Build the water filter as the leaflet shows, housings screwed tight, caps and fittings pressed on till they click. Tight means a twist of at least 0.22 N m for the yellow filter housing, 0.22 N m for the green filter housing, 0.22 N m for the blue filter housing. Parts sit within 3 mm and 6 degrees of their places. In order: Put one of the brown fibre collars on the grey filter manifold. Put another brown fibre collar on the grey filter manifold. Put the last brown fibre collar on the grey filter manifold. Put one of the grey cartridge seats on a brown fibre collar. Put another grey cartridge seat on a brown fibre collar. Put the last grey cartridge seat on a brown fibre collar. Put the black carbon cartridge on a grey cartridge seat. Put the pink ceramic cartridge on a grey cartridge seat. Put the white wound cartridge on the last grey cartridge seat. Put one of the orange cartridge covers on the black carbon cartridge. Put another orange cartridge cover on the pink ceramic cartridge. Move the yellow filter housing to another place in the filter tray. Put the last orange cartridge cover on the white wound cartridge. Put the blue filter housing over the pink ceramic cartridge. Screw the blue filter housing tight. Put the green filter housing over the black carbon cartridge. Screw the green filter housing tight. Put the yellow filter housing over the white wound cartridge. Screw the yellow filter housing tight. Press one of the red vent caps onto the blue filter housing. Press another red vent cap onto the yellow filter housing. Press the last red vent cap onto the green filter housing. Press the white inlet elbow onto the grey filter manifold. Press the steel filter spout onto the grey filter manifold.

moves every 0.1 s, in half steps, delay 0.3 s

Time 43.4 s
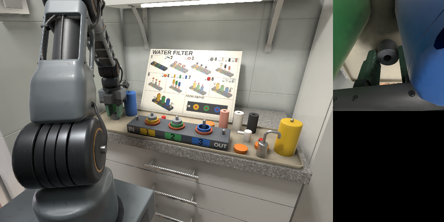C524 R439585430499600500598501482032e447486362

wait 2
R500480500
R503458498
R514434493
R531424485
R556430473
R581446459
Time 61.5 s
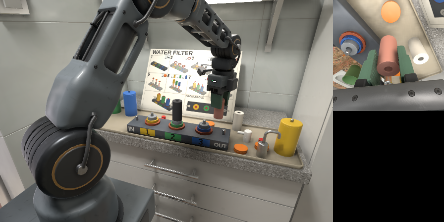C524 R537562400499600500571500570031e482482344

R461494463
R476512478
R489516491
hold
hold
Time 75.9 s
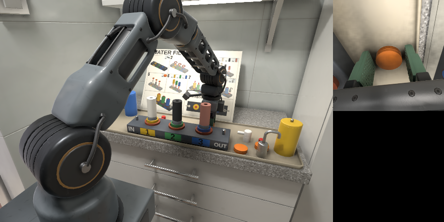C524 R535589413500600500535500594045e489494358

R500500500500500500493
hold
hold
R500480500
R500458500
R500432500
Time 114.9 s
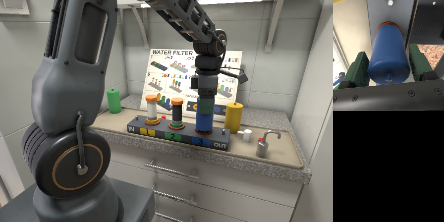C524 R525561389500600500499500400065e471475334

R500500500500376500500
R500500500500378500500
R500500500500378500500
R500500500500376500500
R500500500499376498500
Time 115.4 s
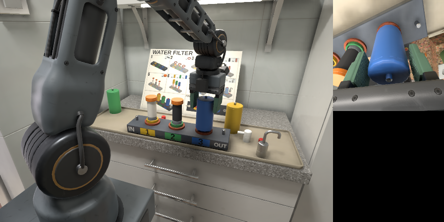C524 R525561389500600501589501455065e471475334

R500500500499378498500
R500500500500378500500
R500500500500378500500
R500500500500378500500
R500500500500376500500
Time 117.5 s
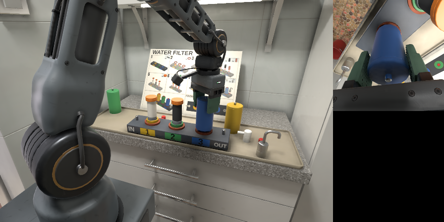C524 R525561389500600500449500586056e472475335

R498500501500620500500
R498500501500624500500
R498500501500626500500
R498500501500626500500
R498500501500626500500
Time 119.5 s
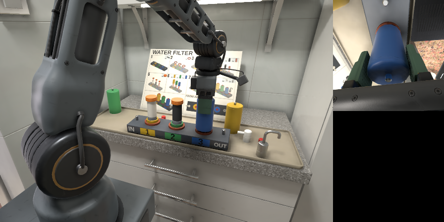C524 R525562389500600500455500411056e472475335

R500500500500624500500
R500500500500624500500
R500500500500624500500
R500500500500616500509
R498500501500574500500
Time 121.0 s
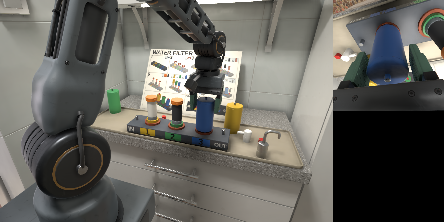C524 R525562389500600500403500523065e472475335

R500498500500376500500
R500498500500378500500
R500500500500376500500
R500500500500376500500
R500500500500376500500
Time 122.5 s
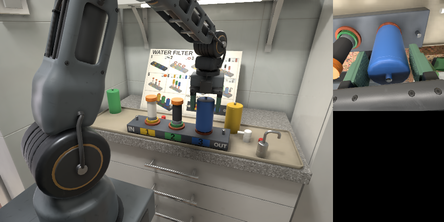C524 R525562389499600501599501486065e472475335

R500500500500378500500
R500500500500378500500
R498500501500376500500
R500500500500376500500
R500500500500376500500
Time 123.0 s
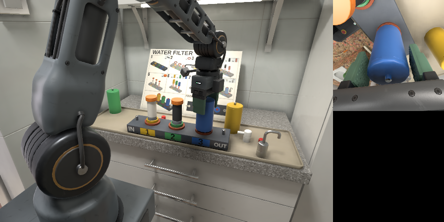C524 R525562389500600500548500588065e472475335

R500500500500384500497
R500500500500424500500
R500500500500466500500
hold
R500500500500498500497
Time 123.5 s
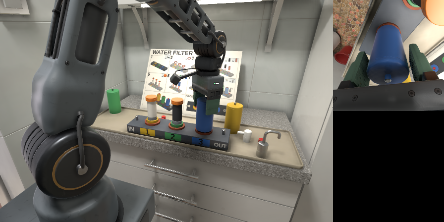C524 R525562389500600500456500590065e472475335

hold
R500500500500502500497
hold
R500500500500500500497
hold
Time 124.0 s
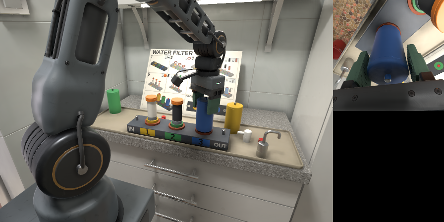C524 R525562389500600500449500586056e472475335

hold
R500500500500550500500
R500500500500600500500
R500500500500622500500
R500500500500624500500
R500500500500624500500
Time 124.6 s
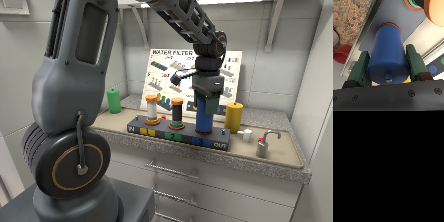C524 R525562389500600500470500596056e472475335

R500500500500624500500
R500500500500624500500
R500500500500626500500
R500500500500626500500
R500500500500624500500
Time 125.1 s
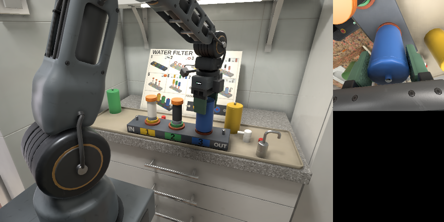C524 R525562389500600500580500561056e472475335

R500500500500624500500
R498500501500624500500
R498500501500624500500
R500500500500624500500
R500500500500624500500
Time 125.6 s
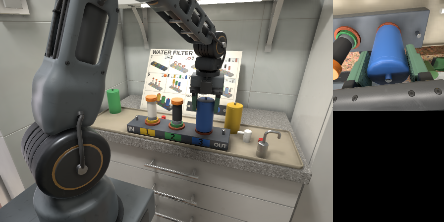C524 R525562389500600500589500454056e472475335

R500500500500624500500
R498500501500624500500
R498500501500624500500
R498500501500624500500
R498500501500624500500
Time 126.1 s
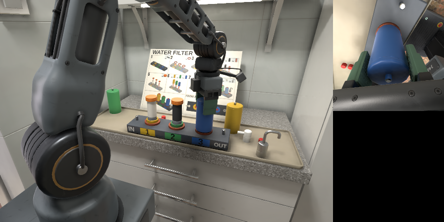C524 R525562389500600500498500400056e472475335

R498500501500624500500
R498500501500624500500
R498500501500624500500
R498500501500624500500
R498500501500624500500
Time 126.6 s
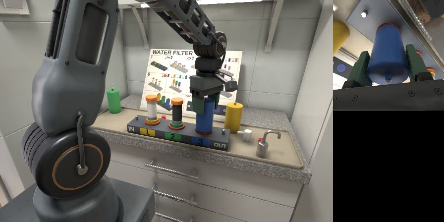C524 R525562389500600500409500458056e472475335

R498500501500616500509
R498500501500574500500
R498500501500530500500
hold
hold
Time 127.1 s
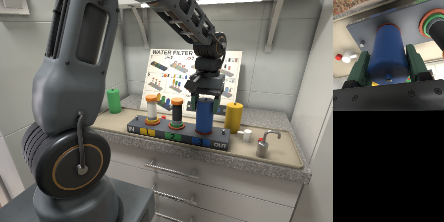C524 R525563389500600500413500550056e472476335

hold
R502500499500492500500
R500500500500458500500
R500500500500420500500
R500500500500402500500
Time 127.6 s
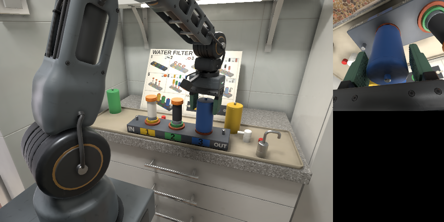C524 R525563389500600500415500553065e472476335

R500500500500398500500
R500500500500398500500
R500500500500398500500
R500498500500398500500
R500500500500396500500
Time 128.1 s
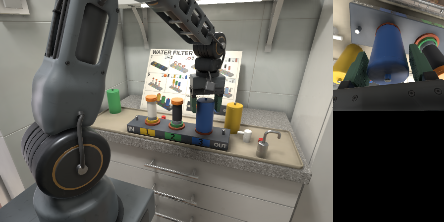C524 R525563389500600500401500483065e472476335

R500500500500398500500
R500500500500404500497
R500500500500438500500
hold
R500500500498496501497
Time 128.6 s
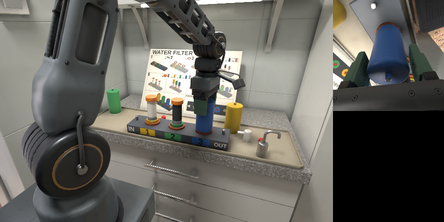C524 R525563389500600500461500408065e472475335

hold
R500500500500500500497
hold
R501500502500502500497
hold
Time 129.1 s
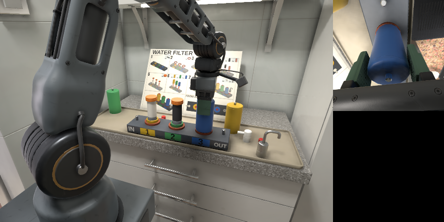C524 R525563389500600500472500404056e472476335

R501500502500500500497
R501500502500508500500
R501500502500546500500
R500500500500588500500
R500500500500612500500
R500500500500616500500
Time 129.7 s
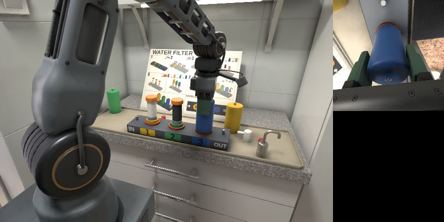C524 R525563389500600500466500406055e472476335

R500500500500616500500
R500500500500614500500
R500500500500612500500
R500500500500604500500
R500500500500582500500
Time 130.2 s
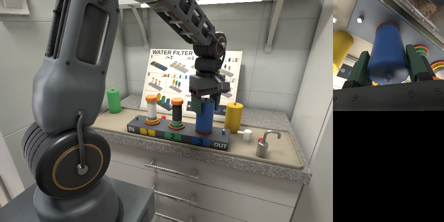C524 R525563389500600500403500477055e472476335

R499500498500558500500
R499500498500534500500
hold
hold
R498500501500502500510
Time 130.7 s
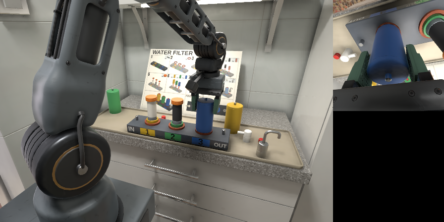C524 R525563389500600500410500544056e472476335

R498500501500502500507
hold
hold
hold
hold
R502496499
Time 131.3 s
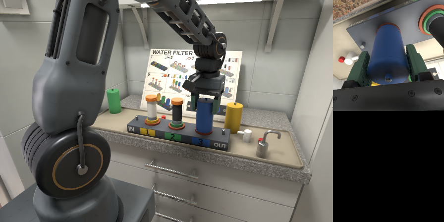C524 R525563389500600500413500549063e472476335

R502476499
R500452500
R497422502500498500500
R488410508500490500505
R459430529500458500500
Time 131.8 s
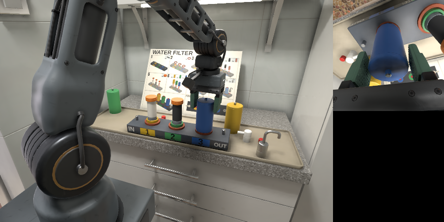C524 R525558389500600500413500550063e471475334

R426464551500426500500
R406496564500408500500
R403512567500404500500
R402520566500404500500
R402522566498404501500
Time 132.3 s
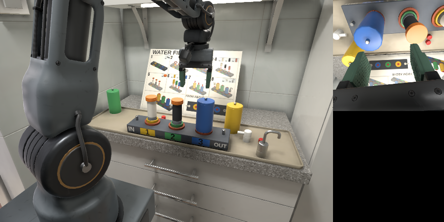C524 R512544398500600500400500507068e464473331

R401520568499402503500
R402520569501402502500
R401520568501404502500
R403522567501404502500
R404522568501402502500
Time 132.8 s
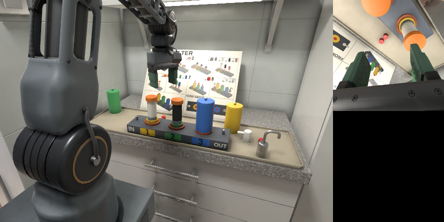C524 R486549415500600500431500428068e460474339

R404520568500402500500
R403520567500404500500
R401520568501404502500
R402522569501404502500
R405520567501404502500
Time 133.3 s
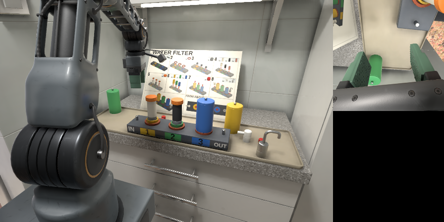C524 R461553432500600499511499401068e455479352

R417520559501416502500
R431520548503430501500
R449520536502450499500
R468520524500468500500
R484512513500484500500
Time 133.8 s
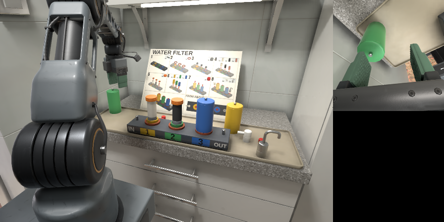C524 R440558447500600500574500433068e449487364

R495504503501494502500
R500500500
hold
hold
hold
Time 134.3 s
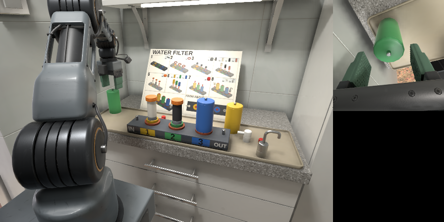C524 R434561451500600500587501450068e445492369

R499516498
R499532498
R499542498
R500542500
R500536500499500498500
R500526500499500498497
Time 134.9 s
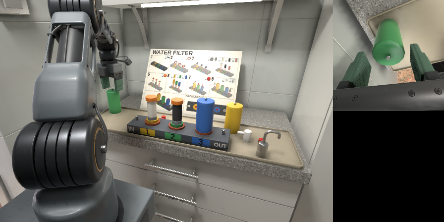C524 R434564451499600500587501450068e445493370

R500514500
hold
R500502500
R500500500500500500497
hold
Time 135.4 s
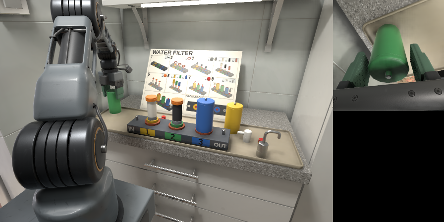C524 R434572451500600500586500450068e445495372

R500500500500500500497
hold
R500500500500500500497
hold
R500500500500500500497
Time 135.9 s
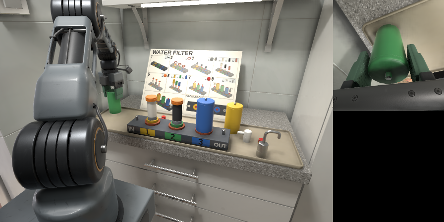C524 R434572451500600500586500450059e445495372

hold
R502496499500500500497
R507478493500492500500
R519458485500478500500
R540444469500454500500
R560440453500430500500
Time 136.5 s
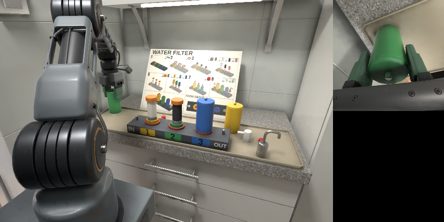C524 R434572451500600500587500450055e445495372

R574436442500412500500
R581434437500404500500
R584434435499400498500
R586432434499400498500
R585434432497400499500
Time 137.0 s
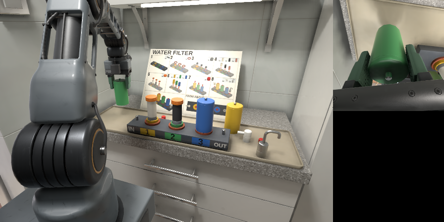C524 R448557440500600501600500504055e450485361

R584434435497400499500
R584434435499398498500
R584432435500398500500
R583434433500400500500
R584434435499400498500
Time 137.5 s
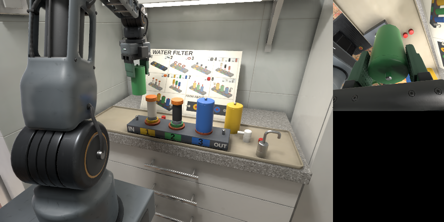C524 R470540423500600500558500581055e456475343

R586434434499398498500
R584440435499400498500
R579470438499406498500
R569508448499418498500
R544552469497450499500
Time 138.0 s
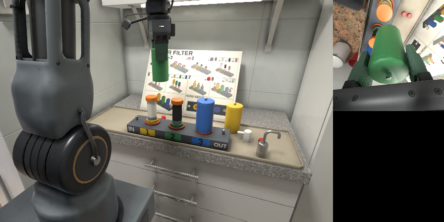C524 R493522404499600501463499593055e458472328

R517576489
R502570499500496500500
R500550500
R500524500
hold
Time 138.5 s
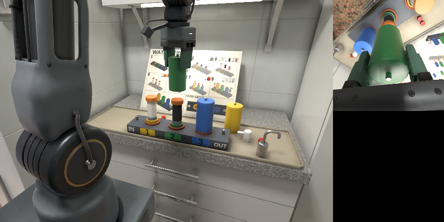C524 R503533397500600500430500572055e459471326

hold
hold
R500506500
R500512500
R500516500
R500518500
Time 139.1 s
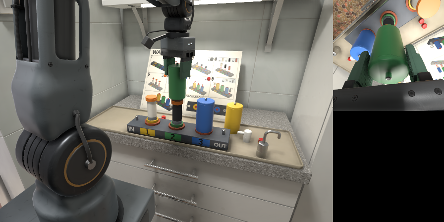C524 R503536397500600500430500572055e459472326

R500530500
R500544500
R500556500
R500562500
R500560500
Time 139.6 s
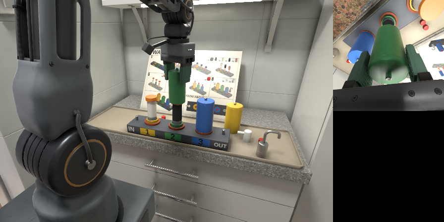C524 R503541397500600500430500572055e460472327

R500550500
R499536498
R499524498
R500516500
R500510500
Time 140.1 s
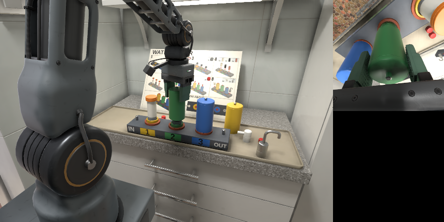C524 R503556397500600500430500572055e462473331

R500506500
hold
hold
R500506500500550500500
R498506501500600500500
R500506500500624500500
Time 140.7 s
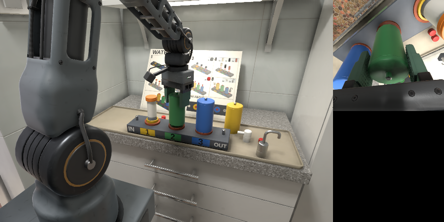C524 R503560397500600500430500572055e463473332

R500506500500626500500
R500506500500626500500
R500506500500626500500
R500506500500624500500
R500506500500624500500
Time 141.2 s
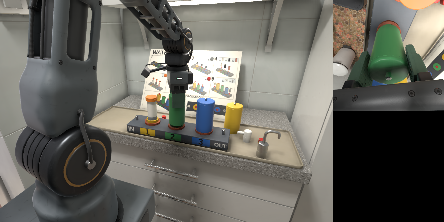C524 R503560397500600500512500599055e463473333

R500506500500626500500
R500506500500626500500
R500506500500626500500
R500506500500624500500
R500506500500624500500
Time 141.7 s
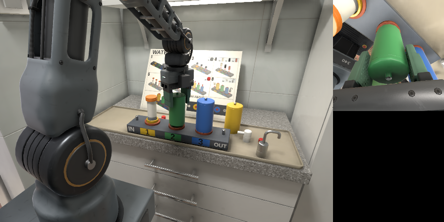C524 R503560397500600500595500532055e463473333

R500506500500626500500
R499506498500626500500
R499506498500624500500
R498506501500626500500
R498506501500626500500
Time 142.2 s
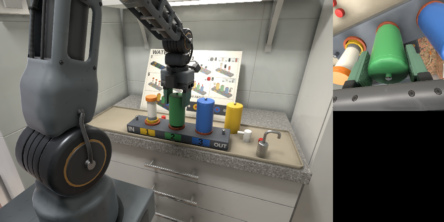C524 R503560397500600500570500429055e463473333

R498506501500626500500
R498506501500626500500
R498506501500626500500
R498506501500624500500
R498506501500624500500
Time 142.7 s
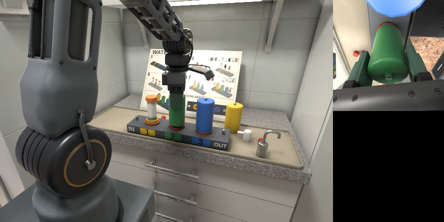C524 R503560397500600500467500406055e463473333

R498506501500626500500
R498506501500626500500
R498506501500618500510
R498506501500576500500
R500506500500530500500
